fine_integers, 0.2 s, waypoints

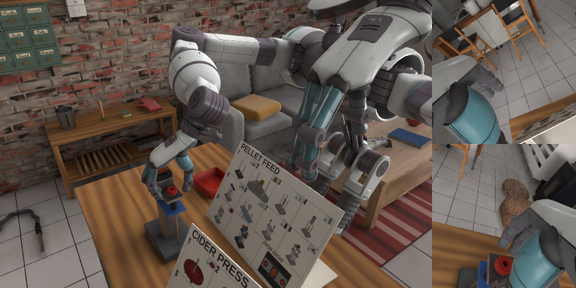R 776 106 252, 0 1 -100, 95 -30 0, 55, tips 21 20 153, 34 96 155, 9 96 154. L 679 524 576, 0 0 -100, -98 -19 0, 119, tips 21 14 152, 30 -130 154, 6 -130 154. Base. Camera 989 773 793, -40 -76 -51, -87 48 -3
77641,10630,25174,-25282,-18566,-112,5531,2095,2023,15305,3351,9608,15467,895,9579,15448,67876,52416,57611,-24274,19940,-57,11900,2147,1366,15190,2992,-12960,15360,582,-13011,15448,0,0,0

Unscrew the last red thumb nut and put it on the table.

77630,10472,25287,-25649,-18079,-142,5535,2113,2014,15302,3387,9640,15513,897,9568,15450,67868,52378,57631,-24272,19941,-61,11900,2147,1366,15190,2992,-12960,15360,582,-13011,15448,0,-1,2
